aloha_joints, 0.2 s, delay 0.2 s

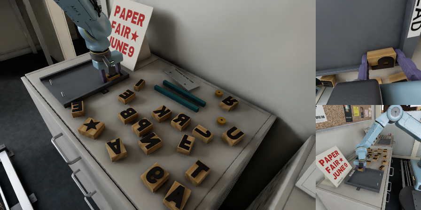R joints -5 51 21 93 -38 48 -65, 595 173 19, 0 -1 -100, 100 0 0, 54. Torso joints 410. Base. Camera 305 -387 434, 53 52 -67, 71 -70 2
[-0.085, 0.883, 0.362, 1.619, -0.662, 0.839, -1.130, 0.75, 0.410, 0.000, 0.000, 0.000]

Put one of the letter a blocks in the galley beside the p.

[-0.080, 0.861, 0.370, 1.622, -0.659, 0.862, -1.144, 0.76, 0.410, 0.000, 0.000, 0.000]
